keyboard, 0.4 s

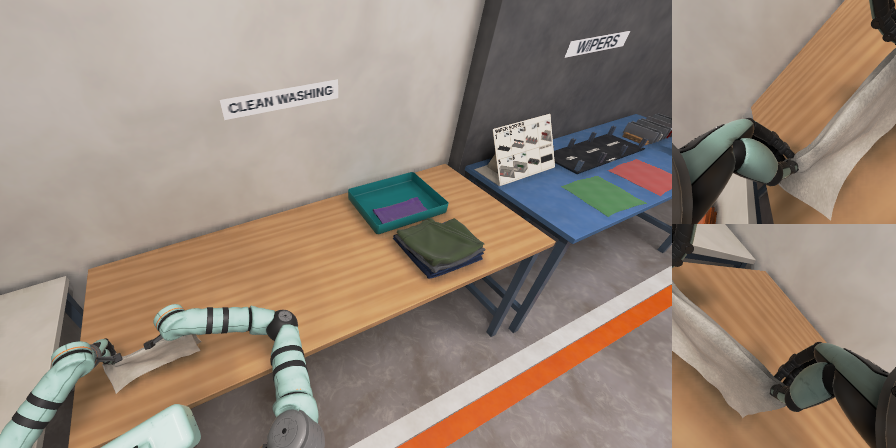R -495 938 579, 0 100 0, -45 0 89, 3, tips 14 35 103, 19 50 104, 4 51 104. L -674 938 488, 0 100 0, 45 0 -89, 2, tips 14 -35 103, 18 -50 105, 4 -49 105. Base. Camera 1064, -1 65 76, 100 2 0

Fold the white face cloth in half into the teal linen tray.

R> a10 r45 w9 i5 q2 j3 x3 L> a7 r45 w3 i5 q2 j3 x2
